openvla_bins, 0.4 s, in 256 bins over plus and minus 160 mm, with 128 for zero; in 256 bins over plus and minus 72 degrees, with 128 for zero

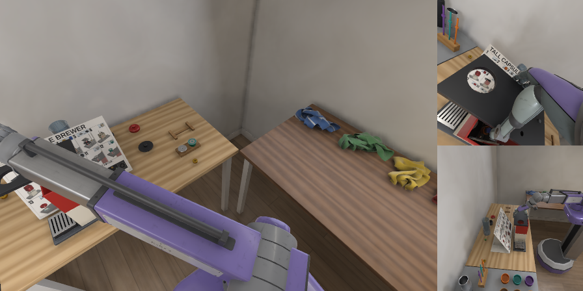R -599 64 688, 0 66 75, -65 -57 50, 93, tips 15 -16 120, 22 110 116, 5 109 122, -12 110 118, -28 100 99. Base. Camera 894, 0 -66 -75

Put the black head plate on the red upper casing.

123 138 131 128 128 128 254 128 127 128 128 127 128 128 127 128 127 127 128 128 128 128 128 128 128
